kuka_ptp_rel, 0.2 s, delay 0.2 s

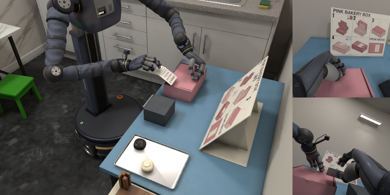R joints 34 40 -82 113 -72 -55 125, 510 -28 153, 77 49 -40, 47 -1 88, 19, tips 15 29 124, 23 62 125, 7 63 125, -10 40 66, -21 39 60. L joints 45 32 -59 90 18 -49 101, 663 89 93, 31 -60 -74, -89 -45 0, 0, tips 16 -40 124, 23 -50 125, 6 -47 123, -10 -41 60, -22 -40 55. Torso joints 679. Base. Camera 1228 -882 890, -53 56 -64, 75 67 -3

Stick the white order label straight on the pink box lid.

R: GRIP(18.3)
